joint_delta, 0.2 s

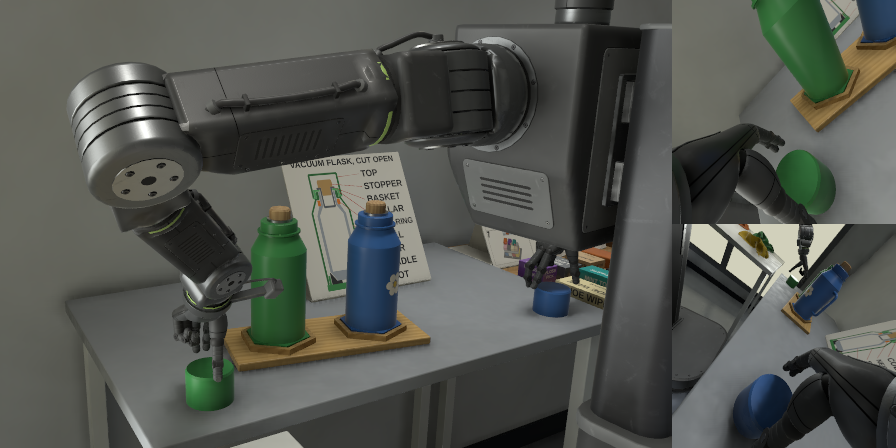R joints 87 98 -130 106 129 -38 -93, 292 -402 63, 0 0 -100, 40 92 0, 81, tips 13 -11 103, 20 88 105, 5 89 106, -8 34 55, -18 33 50. L joints 78 82 -124 123 15 -31 71, 385 309 63, 0 1 -100, -96 27 0, 81, tips 12 10 103, 20 -89 104, 5 -89 106, -8 -34 55, -18 -33 50. Torso joints 753. Base. Camera -402 738 501, 74 -62 -26, -63 -77 3

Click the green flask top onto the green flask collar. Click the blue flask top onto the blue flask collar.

R498482476487528522470500t500500500i500501499m500500500r500500499l501500499 L459488524486467504529500t500500500i500500500m500500500r500500500l500500499 B500500500
